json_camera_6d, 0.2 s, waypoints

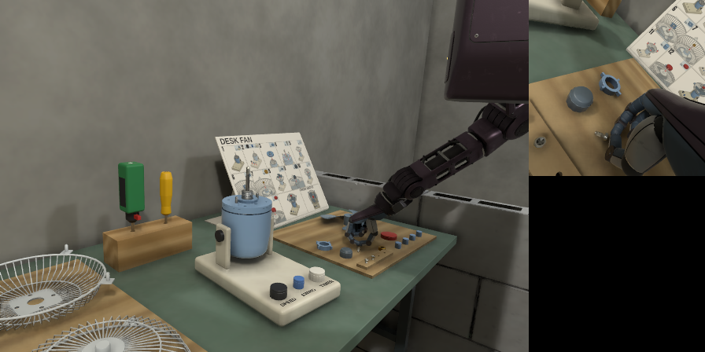R 242 180 920, -8 99 14, -89 -13 44, 0, tips 14 34 90, 17 42 92, 6 36 55, -8 34 50, -18 34 45. Base. Camera 363, 4 -98 -20
{"arm": {"position": [0.242, 0.180, 0.920], "rotation": [-0.452, 0.086, -0.888, -0.888, -0.130, 0.440], "gripper": 0.000, "thumb": [0.014, 0.034, 0.090], "index": [0.017, 0.042, 0.092], "middle": [0.006, 0.036, 0.055], "ring": [-0.008, 0.034, 0.050], "little": [-0.018, 0.034, 0.045]}, "base": [0.000, 0.000, 0.000]}

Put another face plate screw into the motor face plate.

{"arm": {"position": [0.241, 0.179, 0.919], "rotation": [-0.452, 0.086, -0.888, -0.889, -0.130, 0.440], "gripper": 0.000, "thumb": [0.016, 0.041, 0.087], "index": [0.017, 0.036, 0.087], "middle": [0.006, 0.037, 0.053], "ring": [-0.008, 0.035, 0.048], "little": [-0.018, 0.035, 0.044]}, "base": [0.000, 0.000, 0.000]}
